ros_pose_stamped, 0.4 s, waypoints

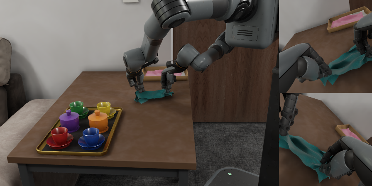R 384 150 42, 7 10 -99, 89 -46 1, 0, tips 18 41 123, 24 55 123, 6 48 125, -14 43 56. L 448 264 65, -12 -21 -97, -82 57 -2, 0, tips 12 -50 122, 23 -46 123, 6 -64 122, -14 -43 56. Base. Camera -338 1290 584, 57 -73 -38, -80 -60 -4
right_pose: {position: {x: 0.3839, y: 0.1503, z: 0.0415}, orientation: {x: -0.852, y: -0.520, z: -0.055, w: 0.027}}
right_gripper: {position: 0.0000}
right_thumb: {thumb_x: 0.0177, thumb_y: 0.0406, thumb_z: 0.1233}
right_index: {index_x: 0.0242, index_y: 0.0546, index_z: 0.1230}
right_middle: {middle_x: 0.0056, middle_y: 0.0482, middle_z: 0.1254}
right_ring: {ring_x: -0.0135, ring_y: 0.0426, ring_z: 0.0563}
left_pose: {position: {x: 0.4484, y: 0.2641, z: 0.0653}, orientation: {x: 0.457, y: -0.881, z: 0.066, w: 0.100}}
left_gripper: {position: 0.0000}
left_thumb: {thumb_x: 0.0120, thumb_y: -0.0496, thumb_z: 0.1220}
left_index: {index_x: 0.0234, index_y: -0.0462, index_z: 0.1235}
left_middle: {middle_x: 0.0056, middle_y: -0.0644, middle_z: 0.1220}
left_ring: {ring_x: -0.0135, ring_y: -0.0426, ring_z: 0.0561}
base: {forward: 0.0000, left: 0.0000, turn_left: 0.000}

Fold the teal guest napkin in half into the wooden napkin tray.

right_pose: {position: {x: 0.3916, y: 0.1451, z: 0.0654}, orientation: {x: -0.844, y: -0.526, z: -0.098, w: 0.044}}
right_thumb: {thumb_x: 0.0199, thumb_y: 0.0635, thumb_z: 0.1131}
right_index: {index_x: 0.0236, index_y: 0.0476, index_z: 0.1200}
right_middle: {middle_x: 0.0056, middle_y: 0.0356, middle_z: 0.1182}
right_ring: {ring_x: -0.0134, ring_y: 0.0422, ring_z: 0.0563}
left_pose: {position: {x: 0.4574, y: 0.2588, z: 0.0725}, orientation: {x: 0.456, y: -0.882, z: 0.069, w: 0.098}}
left_thumb: {thumb_x: 0.0199, thumb_y: -0.0700, thumb_z: 0.1130}
left_index: {index_x: 0.0229, index_y: -0.0361, index_z: 0.1188}
left_middle: {middle_x: 0.0056, middle_y: -0.0627, middle_z: 0.1213}
left_ring: {ring_x: -0.0134, ring_y: -0.0423, ring_z: 0.0565}
